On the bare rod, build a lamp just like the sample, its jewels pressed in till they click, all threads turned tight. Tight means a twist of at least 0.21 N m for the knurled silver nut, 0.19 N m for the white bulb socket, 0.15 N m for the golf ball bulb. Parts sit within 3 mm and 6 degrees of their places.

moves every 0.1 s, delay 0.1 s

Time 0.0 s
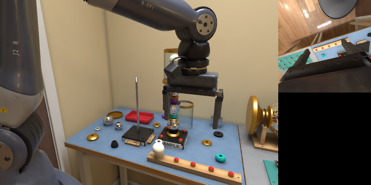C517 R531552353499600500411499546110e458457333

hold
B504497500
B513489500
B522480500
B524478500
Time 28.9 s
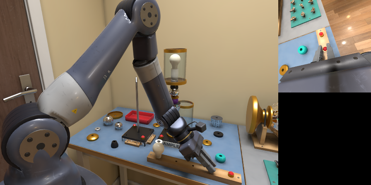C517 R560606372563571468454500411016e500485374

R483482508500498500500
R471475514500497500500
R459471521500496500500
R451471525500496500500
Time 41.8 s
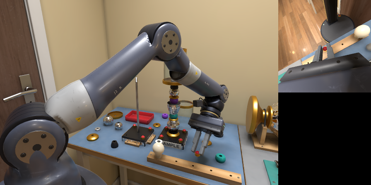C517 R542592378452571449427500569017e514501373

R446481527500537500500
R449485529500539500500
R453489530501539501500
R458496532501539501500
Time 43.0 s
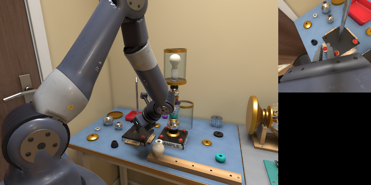C517 R487596424454570554576500565017e491476371

R486515513500514499500
R492511507500508500500
R496507503
R498504501
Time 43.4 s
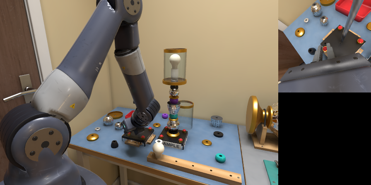C517 R484600428462571559584500554017e489478375

R500501500
hold
hold
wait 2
R495500507
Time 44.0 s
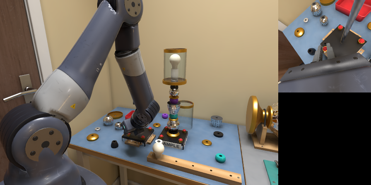C517 R483601428462571559584500554017e489478376

R491500514
R491501513
R495502508
R498502504
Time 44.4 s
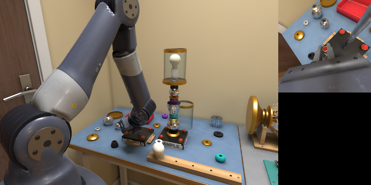C517 R480602433462571559584500555017e487479379

R499502501
R499503499
R500505499
R500504499
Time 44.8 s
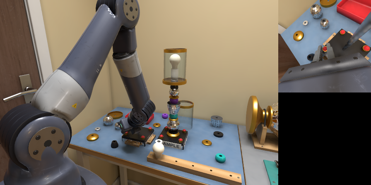C517 R480603434462571559584500554017e488481381

hold
hold
R500504499
R500507499
R500510499
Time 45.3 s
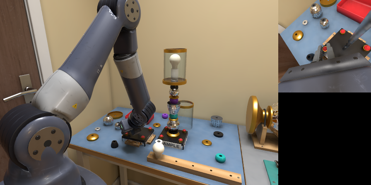C517 R480604434461570560584500554017e488481381

R499512499
hold
hold
R499506499
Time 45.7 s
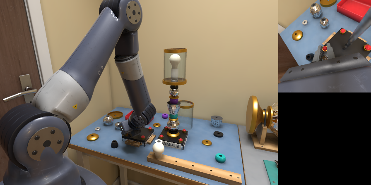C517 R480605434461569561584499554017e489482382

R499503499
R499501499
R499500499499500500513
R499499499
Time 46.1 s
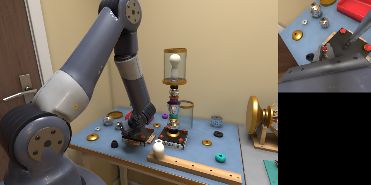C517 R480605434462570560584500554017e488482382

hold
hold
hold
hold
R500494500
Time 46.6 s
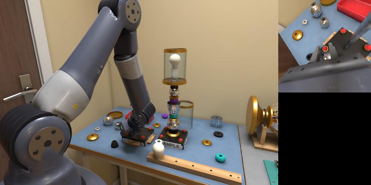C517 R480605434461570560584500554030e488482382

R500489500
R500488499
R500491499
R500495499
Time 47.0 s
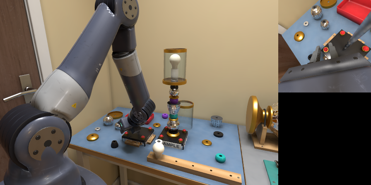C517 R480601434461570559584500554030e487479380

hold
hold
R500500500500500500470
hold
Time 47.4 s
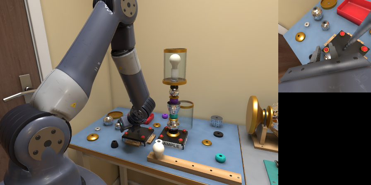C517 R480600434461570560584500554028e486478379

hold
hold
hold
hold
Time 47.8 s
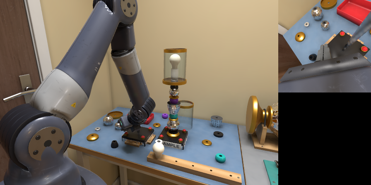C517 R480600434461571559584500554000e486478379

R500500499
R500504499
R500508499
R500508500
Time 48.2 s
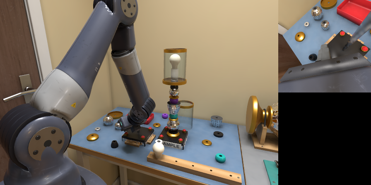C517 R480601434461571559584500554000e486479380

R500510499
R500512499
R500512499
R499512499
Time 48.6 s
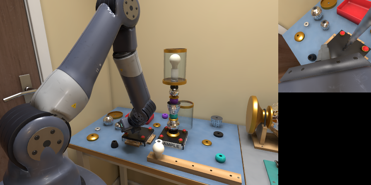C517 R480601434461569561584500554000e488480380

R498511499
R498508499
R499504499
R499501500
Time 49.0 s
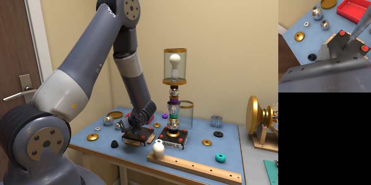C517 R480601434461569561584500554000e487480380

R499498500
R499497500499500499500
hold
hold
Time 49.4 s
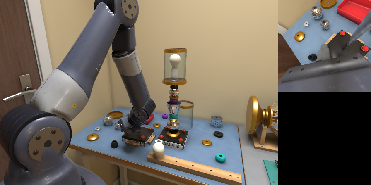C517 R480601434462571560584500554000e486479379

hold
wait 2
R501500499
hold
hold
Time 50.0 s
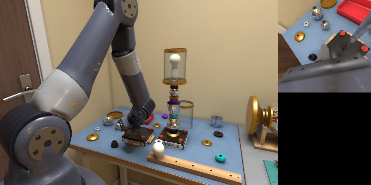C517 R480601434462571559584500554000e486479379

hold
R498490500500501500500
R495482500
R486482500501503501500
R476489500502505501500
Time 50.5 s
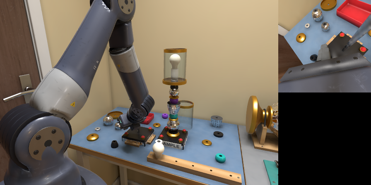C517 R479596434462570560585500553000e482474377

R460495501501505500500
R447501500500504500540
R442503499500504500540
R444503499500504500540
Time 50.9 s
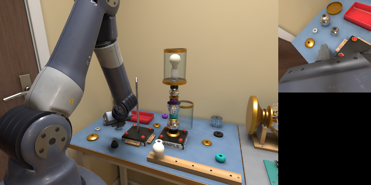C517 R460595435467570563588500547007e468471381

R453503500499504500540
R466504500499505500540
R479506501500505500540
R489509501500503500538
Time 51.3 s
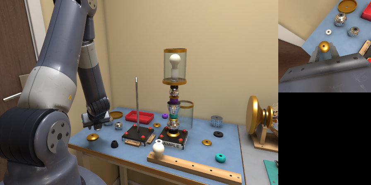C517 R441597435472571565591500541043e455472386

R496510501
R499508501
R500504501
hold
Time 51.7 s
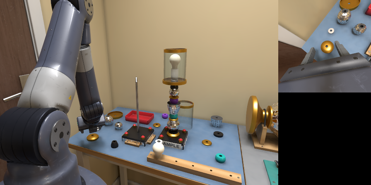C517 R439601436473571565592500539076e454475390

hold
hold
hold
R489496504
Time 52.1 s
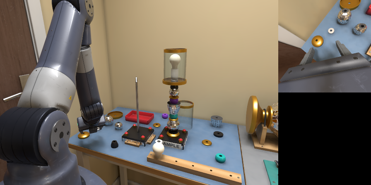C517 R439601436473571565592500539076e454475390

R477492509500498501500
R474489511500492501500
R480491509501488500500
R488497505501489500500
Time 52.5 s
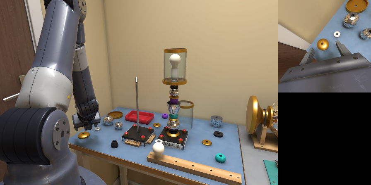C517 R431597440467571563589500546076e449473388

R494505502500493500500
R499509501499496500500
R500509501
R500505500500500500500
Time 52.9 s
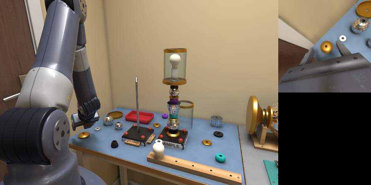C517 R428599441462571559584500554076e450475390

hold
hold
hold
R497508503
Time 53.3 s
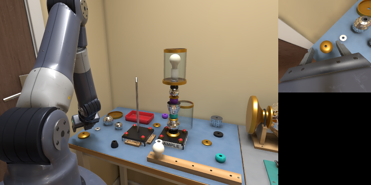C517 R428601441462571559584500554076e450476391

R494517507
R494521509
R495520507
R497515504
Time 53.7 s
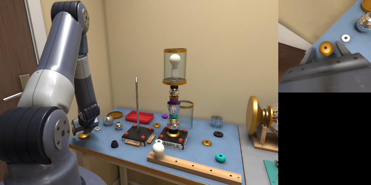C517 R426608445462571559584500554076e448481397

R499509501
R500503500
hold
hold
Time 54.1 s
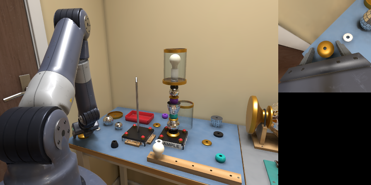C517 R425612446462571559584500554076e448486401

R501500499500500500474
hold
hold
R500499499
hold
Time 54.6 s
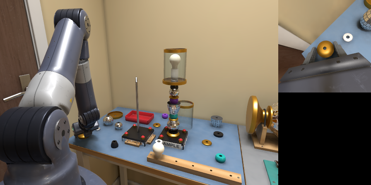C517 R425612445462571559584500554058e448486401

hold
hold
R501499499500500500504
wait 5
R503488499
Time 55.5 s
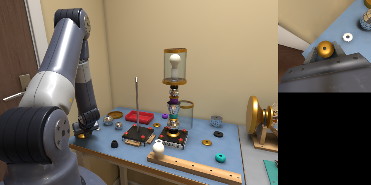C517 R425612445462571559584500554057e448486401

R507475497
R518464494501501500500
R529457492501503500500
R538453490500504500500
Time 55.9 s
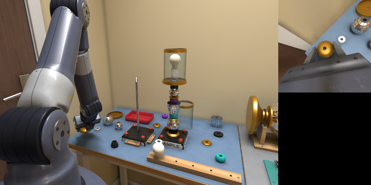C517 R431600444463571560585500553057e450478394

R542454488500505500500
R544455488500507500500
R544455488500509500500
R545454488500511500500
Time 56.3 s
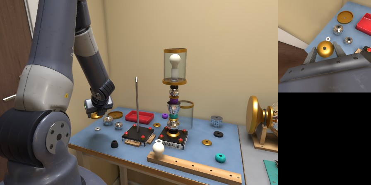C517 R449580439468571563589500545057e457463371

R546453487500513500500
R546453487500515500500
R546454488500516500500
R547453487500518500500
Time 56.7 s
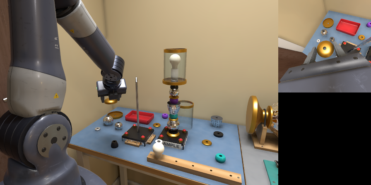C517 R471558432483571569597500524057e452454342

R546454487500520500500
R543456488500520500500
R538462490500518500500
R528471496500514500500
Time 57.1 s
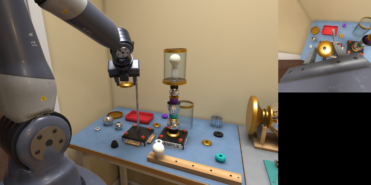C517 R490539426503571571600500495057e443453328

R516483501500508500500
R508492504
R504497503500501500500
R501499502
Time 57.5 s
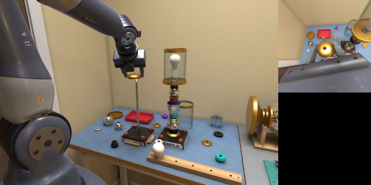C517 R494535427508571570599500488057e442453328

hold
hold
hold
R501500510
R502500521
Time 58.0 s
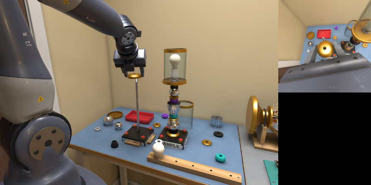C517 R494535427508571570599500488057e442453328

R502501525
R503500523501500500500
R502501516
R501502508
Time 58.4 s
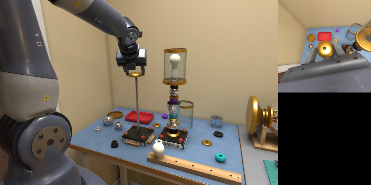C517 R495535438508571570599500488057e448453336

R500502503
R500503500
R500504499
R501505499
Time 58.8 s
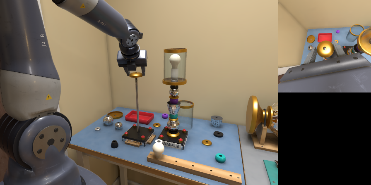C517 R495536439508571570599500488057e449454337

hold
hold
hold
R500514500
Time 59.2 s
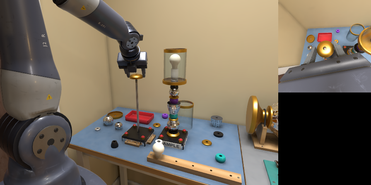C517 R496538439508571570599500488057e449454338

R500530500
R500541500
R500545499
R500544499
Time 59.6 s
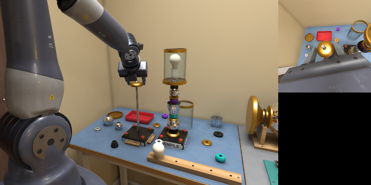C517 R496551439508571570599501488057e456455347

R500541499
R500539499
R500539499
R500540499
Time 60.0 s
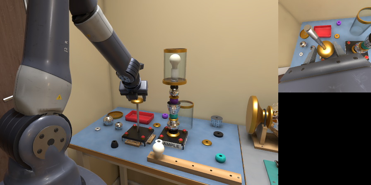C517 R496570439509571570599500488057e464460359

R499542500
R499545500
R499547499
R499543499
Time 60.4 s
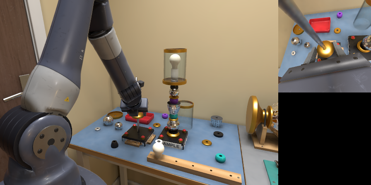C517 R496586439509571570599500487057e472467371

R499536500
R499527500
R499518499
R499509499
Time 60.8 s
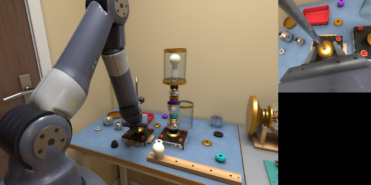C517 R496603439509570570599500487057e481478384

hold
hold
R500499499500500500500
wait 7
R500499499500500500512
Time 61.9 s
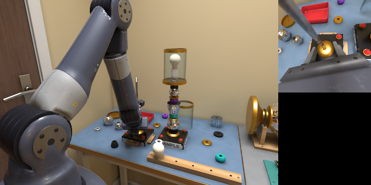C517 R496605439510570571599500487057e482480385

hold
R500499500
hold
hold
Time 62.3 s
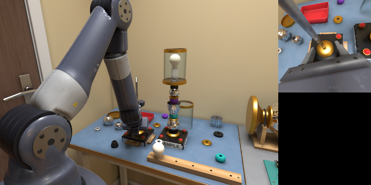C517 R496605439509570571599500487069e482480385

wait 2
R500498498
R501493492499499500500
R502487485
R509484478
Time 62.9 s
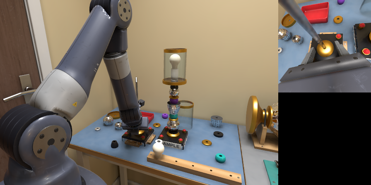C517 R496604438509571570599500487069e482479384

R518484473500501500500
R531486469
R542488466500500500493
R549491467
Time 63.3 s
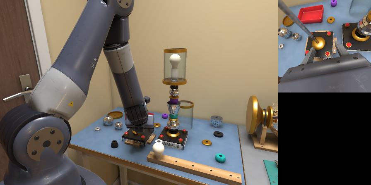C517 R503597427509571570599500487069e485473372

R551493471501499500500
R553495477502497500500
R555498484502496499500
R556500493501497499500
